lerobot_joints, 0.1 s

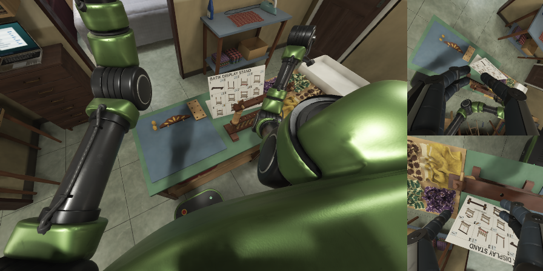R joints 46 42 97 -20 -96 -165, 472 -701 365, 0 -11 -99, -31 95 -10, 88, tips 0 -53 145, 12 52 146, -12 52 146. L joints -30 86 83 21 -109 162, 606 -128 763, 34 -20 -92, 41 -85 34, 18, tips 0 18 146, 12 -17 147, -12 -17 146. Torso joints 665. Base. Head -26 61. Camera 95 -32 852, 43 -21 -88, -43 -90 0
{"right_j1.pos": 46.5, "right_j2.pos": 41.5, "right_j3.pos": 96.9, "right_j4.pos": -19.7, "right_j5.pos": -95.6, "right_j6.pos": -164.6, "right_grip.pos": 70, "right_thumb_x.pos": 0.0, "right_thumb_y.pos": -52.9, "right_thumb_z.pos": 145.2, "right_index_x.pos": 11.5, "right_index_y.pos": 52.3, "right_index_z.pos": 146.3, "right_middle_x.pos": -11.5, "right_middle_y.pos": 52.0, "right_middle_z.pos": 146.3, "left_j1.pos": -30.3, "left_j2.pos": 85.8, "left_j3.pos": 83.3, "left_j4.pos": 20.6, "left_j5.pos": -108.9, "left_j6.pos": 161.6, "left_grip.pos": 14, "left_thumb_x.pos": 0.0, "left_thumb_y.pos": 18.4, "left_thumb_z.pos": 145.8, "left_index_x.pos": 11.5, "left_index_y.pos": -16.8, "left_index_z.pos": 146.8, "left_middle_x.pos": -11.5, "left_middle_y.pos": -16.6, "left_middle_z.pos": 146.2, "t1.pos": 665.0, "forward.pos": 0.0, "left.pos": 0.0, "turn_left.pos": 0.0, "pan.pos": -25.7, "tilt.pos": 61.1}

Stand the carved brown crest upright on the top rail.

{"right_j1.pos": 39.8, "right_j2.pos": 37.4, "right_j3.pos": 103.0, "right_j4.pos": -15.7, "right_j5.pos": -92.1, "right_j6.pos": -164.9, "right_grip.pos": 71, "right_thumb_x.pos": 0.0, "right_thumb_y.pos": -54.0, "right_thumb_z.pos": 145.0, "right_index_x.pos": 11.5, "right_index_y.pos": 53.0, "right_index_z.pos": 146.1, "right_middle_x.pos": -11.5, "right_middle_y.pos": 52.2, "right_middle_z.pos": 146.1, "left_j1.pos": -30.3, "left_j2.pos": 85.9, "left_j3.pos": 83.4, "left_j4.pos": 20.6, "left_j5.pos": -108.9, "left_j6.pos": 161.7, "left_grip.pos": 14, "left_thumb_x.pos": 0.0, "left_thumb_y.pos": 18.5, "left_thumb_z.pos": 145.8, "left_index_x.pos": 11.5, "left_index_y.pos": -16.9, "left_index_z.pos": 146.8, "left_middle_x.pos": -11.5, "left_middle_y.pos": -16.7, "left_middle_z.pos": 146.1, "t1.pos": 665.0, "forward.pos": 0.0, "left.pos": 0.0, "turn_left.pos": 0.0, "pan.pos": -25.6, "tilt.pos": 61.1}
